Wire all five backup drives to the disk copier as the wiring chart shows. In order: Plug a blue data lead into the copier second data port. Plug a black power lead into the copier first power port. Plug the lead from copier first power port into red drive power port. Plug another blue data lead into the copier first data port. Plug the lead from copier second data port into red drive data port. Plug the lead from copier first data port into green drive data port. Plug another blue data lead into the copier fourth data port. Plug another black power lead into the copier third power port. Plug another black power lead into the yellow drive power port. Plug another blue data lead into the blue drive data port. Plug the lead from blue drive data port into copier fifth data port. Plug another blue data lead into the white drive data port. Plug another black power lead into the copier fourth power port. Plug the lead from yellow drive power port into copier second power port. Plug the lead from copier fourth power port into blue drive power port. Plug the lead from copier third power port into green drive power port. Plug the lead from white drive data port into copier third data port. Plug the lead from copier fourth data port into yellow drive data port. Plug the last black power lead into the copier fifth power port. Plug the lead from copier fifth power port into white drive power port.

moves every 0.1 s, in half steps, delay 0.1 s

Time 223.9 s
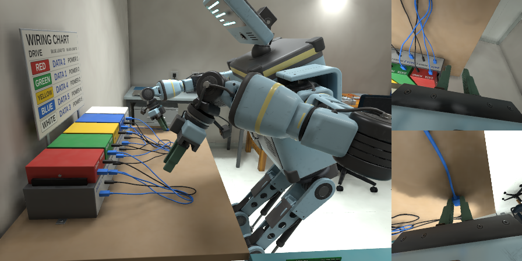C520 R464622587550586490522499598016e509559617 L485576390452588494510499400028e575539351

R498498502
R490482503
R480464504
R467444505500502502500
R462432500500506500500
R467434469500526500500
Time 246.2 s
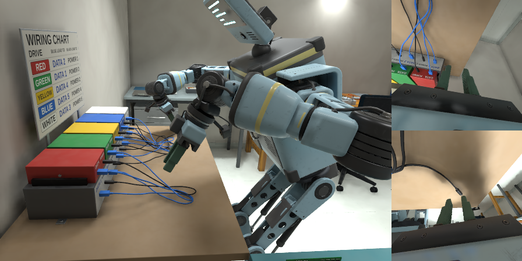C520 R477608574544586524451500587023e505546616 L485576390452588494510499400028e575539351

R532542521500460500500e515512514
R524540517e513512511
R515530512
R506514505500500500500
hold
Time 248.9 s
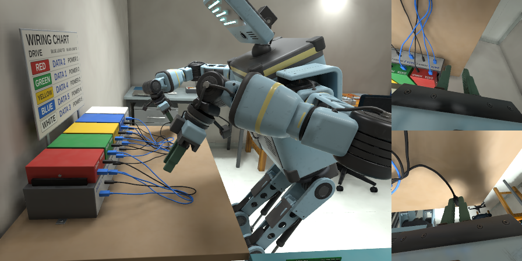C520 R473606571549586513473500596011e503543615 L485576390452588494510499400028e575539351

R469484487500578500500
R467484485500578502500
R467484487500578500500
R467484487500578500500
R469484487502578500500
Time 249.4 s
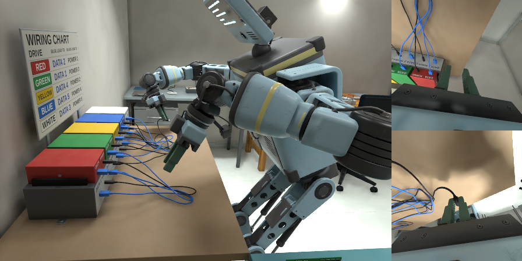C520 R464601568545586477545500589011e506543618 L485576390452588494510499400028e575539351

R469484487502578500500
R467484487500578500500
R465484486500578500500e531490527
R467484487500578500500e533486527
R467482489500578500500
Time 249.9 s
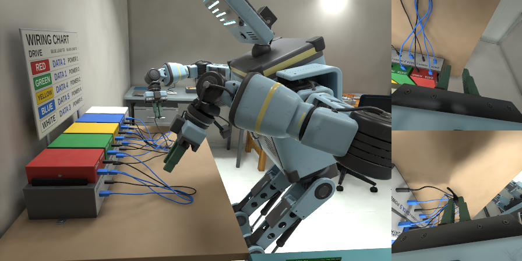C520 R455597564518587454593499536011e513542624 L485576390452588494510499400028e575539351

R467484489500578500500
R467484489500578500500
R467486489500578500500
R467488489500578500500e509484507
R467492489500576500500
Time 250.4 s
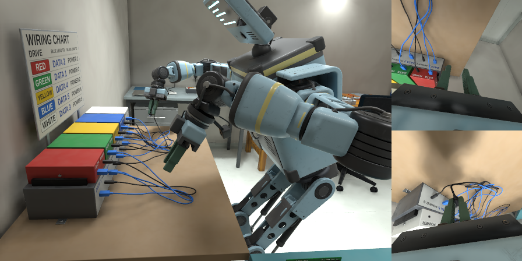C520 R446593561482587454593500464011e520540630 L485576390452588494510499400028e575539351

R469494489500574500500
R469498489500574500500
R469502491500574500500
R469500491500574500500
R467500491500572500500e455490463
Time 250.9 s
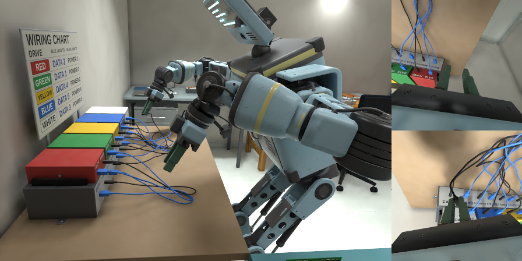C520 R437592558457587476549500413011e517538627 L485576390452588494510499400028e575539351

R463502492500564500500e452490457
R460504494500546500500e458494460
R462508494500522500500
R474506497500508500500
R488502501
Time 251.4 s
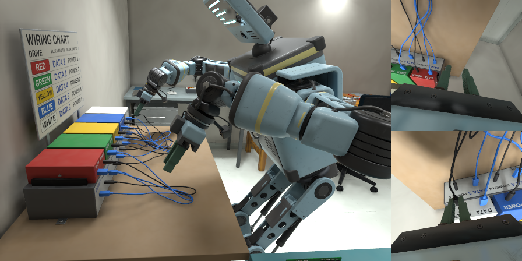C520 R428593556451587496510501400011e506536617 L485576390452588494510499400028e575539351

hold
hold
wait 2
R496498500
R490498499
R488498497
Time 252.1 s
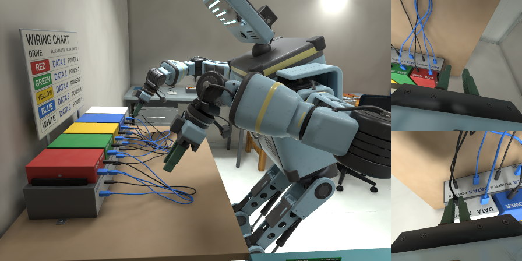C520 R427593556450587496509501400011e505536617 L485576390452588494510499400028e575539351

R490500499
R490500499
R490500499
R488500499
R486500499
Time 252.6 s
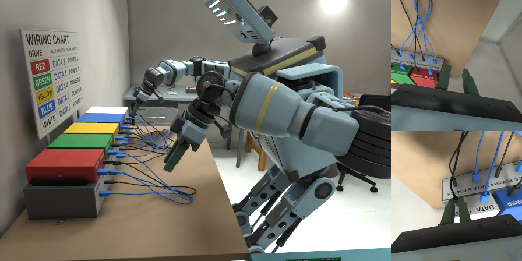C520 R424593556451587496509501400011e504536615 L485576390452588494510499400028e575539351

R484500498
R480500500
R476500500
R474500499
R474500499
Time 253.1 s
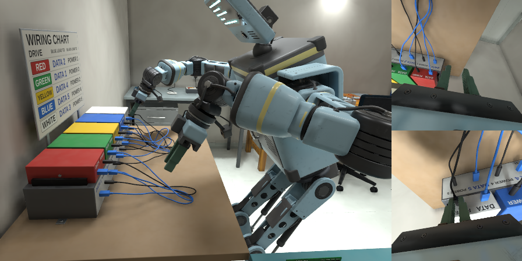C520 R423593556452588496509501400011e503537614 L486576390452587494510499400028e575539351

R474500499
R496504500500500500500
R496502502500500504500
hold
R494502499500500502500
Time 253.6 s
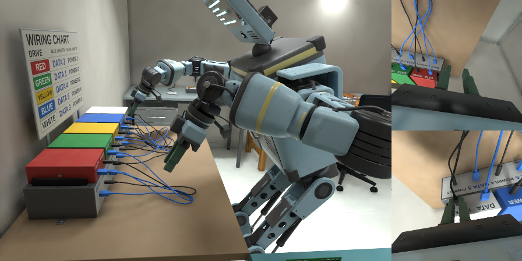C520 R422593556452588496509501400011e502537614 L485576390452588494510499400028e575539351

hold
hold
R498500500500500504500
R502500502
hold
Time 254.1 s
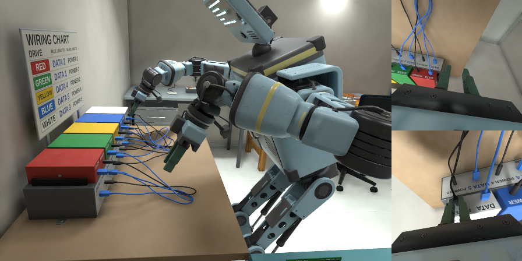C520 R422593556451587496509501400011e503537614 L485576390452588494510499400028e575539351

hold
R502498500500500500512
hold
hold
hold
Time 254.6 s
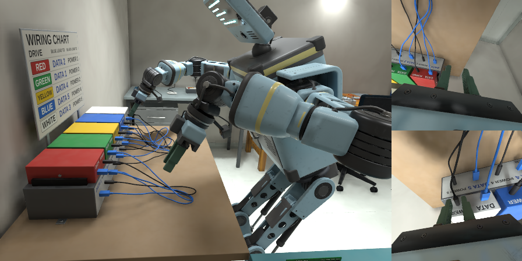C520 R423593556450587496509500400023e503537614 L485576390452588494510499400028e575539351

R502498500
R512486503
R527472507500500500540
R548462521500500500540
R565460537500500500540
R575464552500500500532
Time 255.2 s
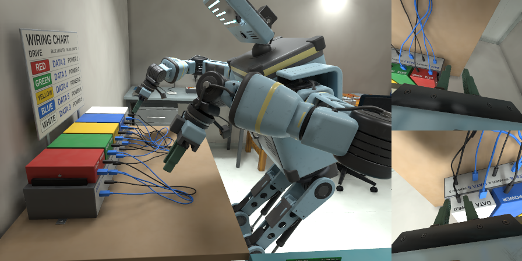C520 R429588558450587496509500400038e507535619 L485576390452588494510499400028e575539351

R581470558e575490558
R582474563e585494557
R582474563500500498500
R578476560
R573480556
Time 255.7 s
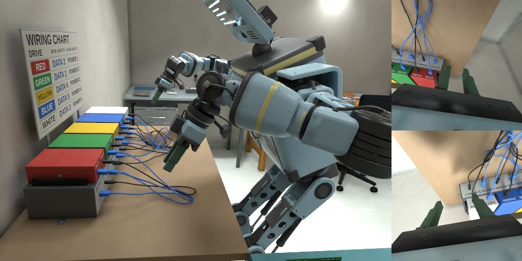C520 R450579573450587496509500400070e529534634 L485576390452587494510499400028e575538351

R556482544
R539488530
R519494514
hold
hold
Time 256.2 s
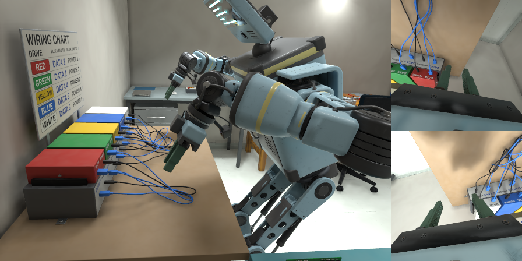C520 R463575583451587496509500400070e545536641 L485576390452588494510499400028e575538351

hold
hold
hold
hold
hold
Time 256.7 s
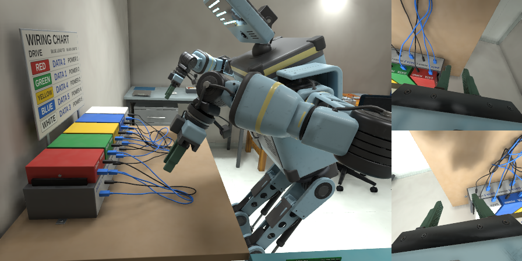C520 R463574584451587496509500400070e545536641 L485576390452588494510499400028e575538351

hold
hold
hold
hold
hold
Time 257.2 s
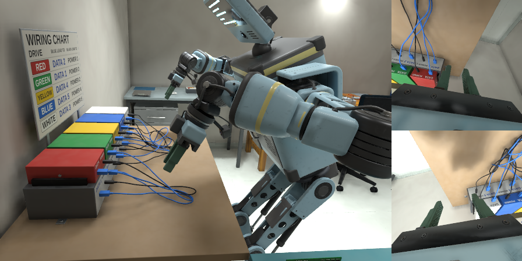C520 R463574584451587496509500400070e545536641 L485576390452588494510499400028e575538351

done
